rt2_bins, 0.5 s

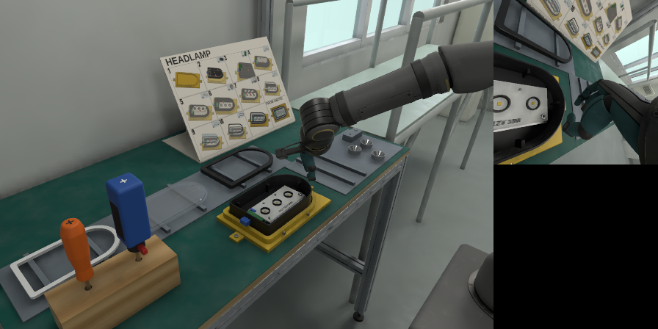R 495 25 59, -12 -12 -98, 72 -70 0, 10, tips 14 23 91, 15 55 92, 6 36 62. Base. Camera 114 643 507, 59 -63 -51, -73 -69 1

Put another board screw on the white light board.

0 146 43 128 128 128 115 223 128 128 128 128 128 128 128 128 128 128 128 128
